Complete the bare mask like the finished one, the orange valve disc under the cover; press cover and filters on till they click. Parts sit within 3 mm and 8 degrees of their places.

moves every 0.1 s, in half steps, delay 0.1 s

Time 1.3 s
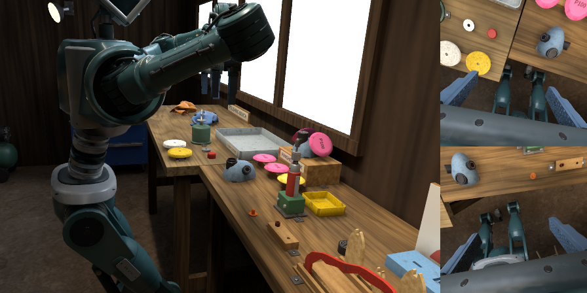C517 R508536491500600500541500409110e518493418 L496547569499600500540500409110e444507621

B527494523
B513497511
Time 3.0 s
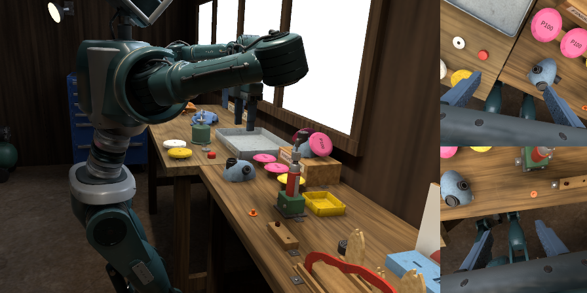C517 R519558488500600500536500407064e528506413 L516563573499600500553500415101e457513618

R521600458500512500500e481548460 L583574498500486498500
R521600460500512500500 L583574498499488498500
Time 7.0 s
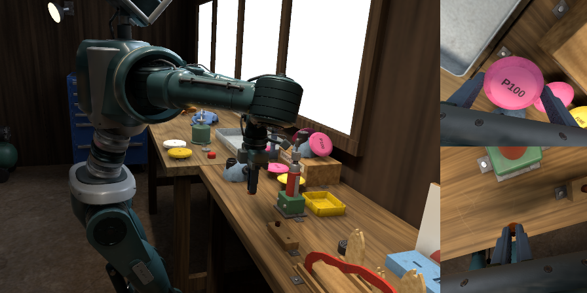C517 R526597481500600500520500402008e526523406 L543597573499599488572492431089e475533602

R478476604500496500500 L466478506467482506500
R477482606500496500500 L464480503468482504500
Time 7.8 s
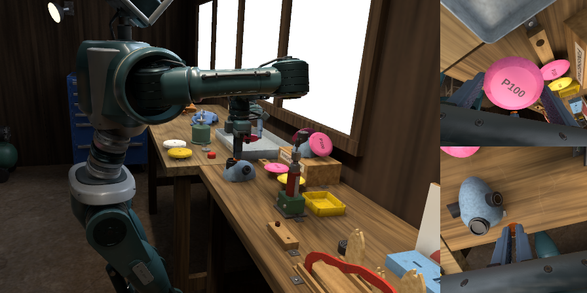C517 R517588524500600499527499404008e541517453 L529589575501583444587472459089e456539618

R482496588502496500500 L467482506468482504500
R487512559 L467484506468484504500
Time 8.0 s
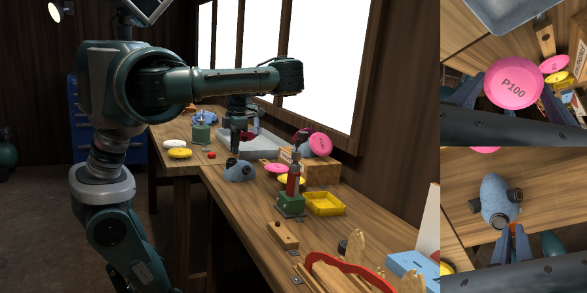C517 R515587536499600499528500404008e539517467 L525587575505574433590468471089e449541622

R495526521 L470486505470486505500
R502522500 L479488503479490503500
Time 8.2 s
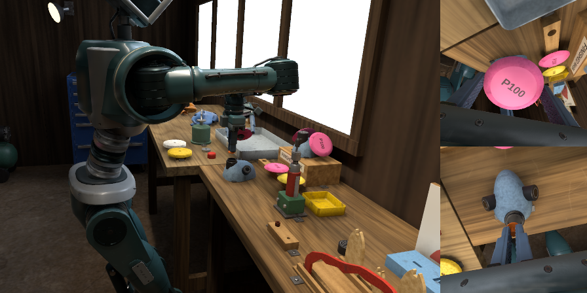C517 R514589539500600499529500404008e539518470 L522586576507568427592467478089e446542623

R500508498 L487490503485494502500
hold
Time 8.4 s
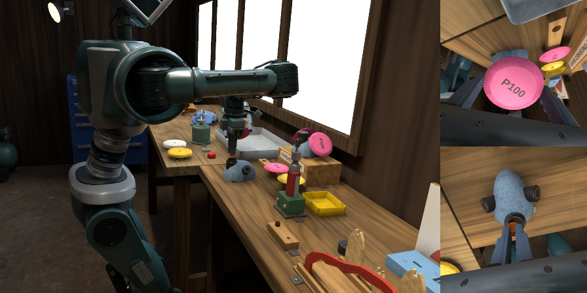C517 R514591539500600500528500404008e539519470 L520584576509563423593467483089e442544625

R500500500
hold
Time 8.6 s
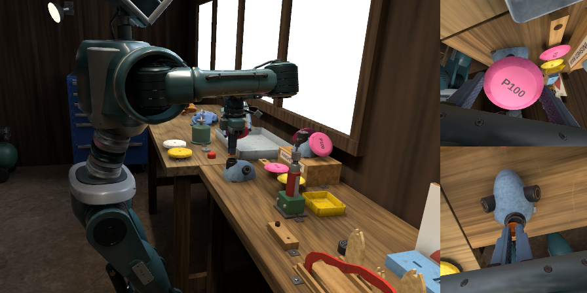C517 R514591539500600500529500404008e539519470 L520584576509561422593467484089e441544625

hold
R501508496
R501514494
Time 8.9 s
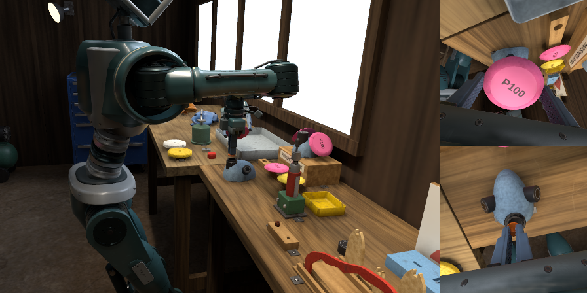C517 R514591539500600500529500404008e539520470 L520584576509561422593467484089e441544625

hold
hold
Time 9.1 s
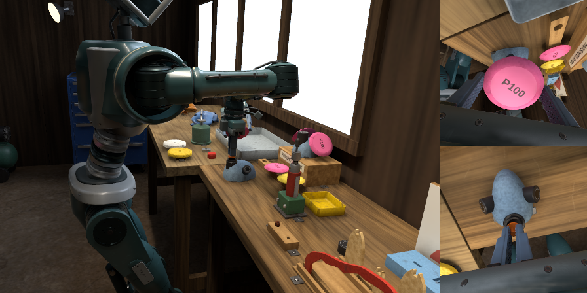C517 R514592538500600500529500404008e539520470 L520584576509562422593467484089e441544625

L498500500500498500500
hold
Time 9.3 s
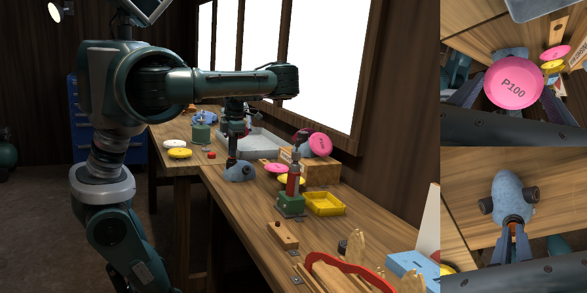C517 R514593538500600500529500404008e539520470 L520584576509562422593467484089e441544625

hold
R500502500
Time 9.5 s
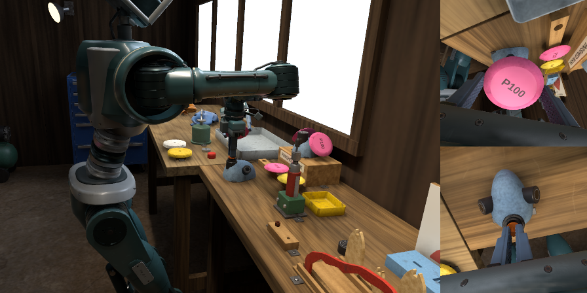C517 R514593538500600500529500404008e539520470 L520584576509562422593467485089e441544625

R500506500
R502508500
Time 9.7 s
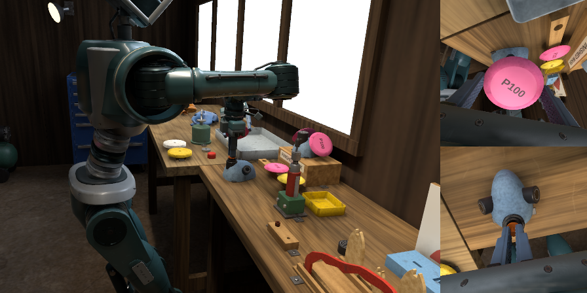C517 R514593538500600500529500404008e539521470 L520584576509562422593467485089e441544625

R502508500
R502510500
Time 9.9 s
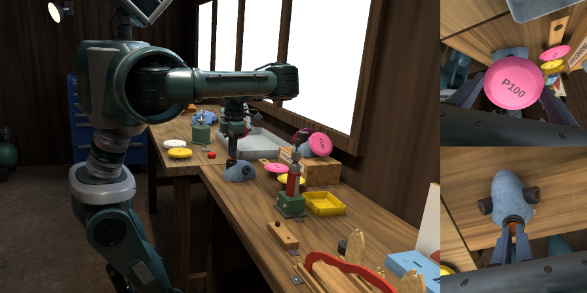C517 R515594538500600500528500404008e539521470 L520584576509562422593467485089e441544625

R498510500
hold
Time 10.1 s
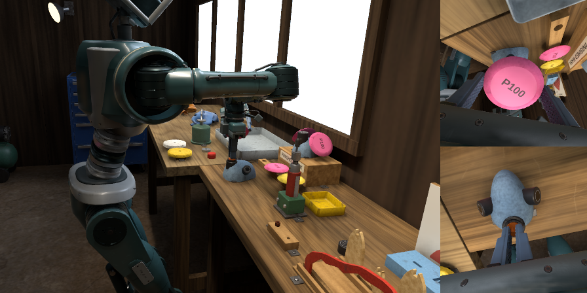C517 R515595538500600500529500404008e539522470 L520584576509562422593467485089e441544625

hold
hold
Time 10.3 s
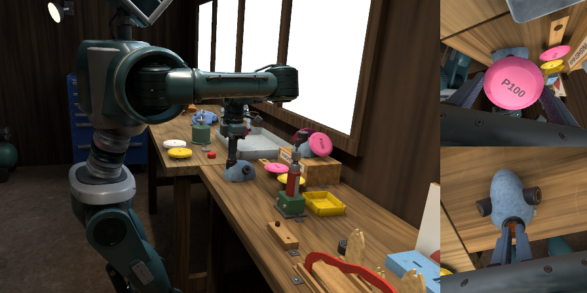C517 R514595538500600500528500404008e539522470 L520584576509562422593467485089e441544625

R500500500500500500519
hold
